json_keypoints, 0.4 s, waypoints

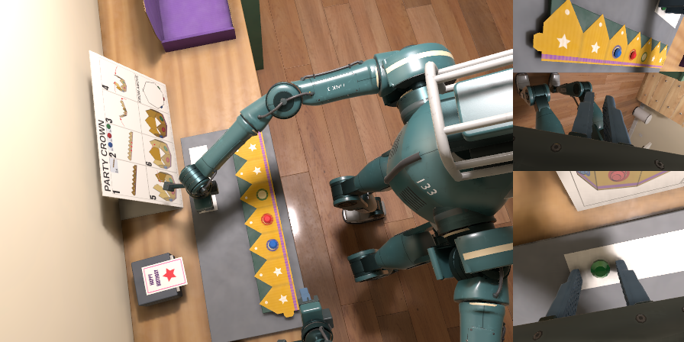R 616 -121 27, 0 -1 -100, 0 -100 1, 46. L 404 215 155, 0 -65 -76, 0 -76 65, 14. Base. Camera 474 257 1379, -1 -30 -95, -98 20 -5
{"right": {"points": [616.1, -120.0, 147.0, 615.5, -87.7, 26.8, 615.7, -153.8, 27.3]}, "left": {"points": [403.6, 293.2, 246.0, 403.6, 202.6, 165.5, 403.7, 228.2, 143.8]}, "base": [0.0, 0.0, 0.000]}

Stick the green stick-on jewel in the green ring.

{"right": {"points": [615.5, -120.8, 147.3, 615.5, -103.6, 27.3, 615.5, -137.7, 27.3]}, "left": {"points": [403.0, 292.8, 246.1, 403.2, 202.7, 165.2, 403.4, 228.3, 143.5]}, "base": [0.6, 0.5, -0.001]}
